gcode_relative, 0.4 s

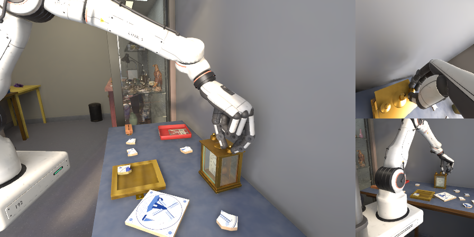R 765 75 158, 0 0 -100, 86 -51 0, 12, tips 21 49 176, 34 81 178, 8 83 178, -14 61 79, -31 60 72. Base. Camera 627 -439 398, -4 95 -30, 100 4 -1

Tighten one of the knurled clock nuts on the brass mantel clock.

G91 G1 X-0.2 Y0.0 Z1.8 A0.5 B0.2 C11.6 S16.5
M100 (thumb) -0.5 -10.2 2.5
M100 (index) 1.3 6.0 1.4
M100 (middle) 0.1 6.2 2.0
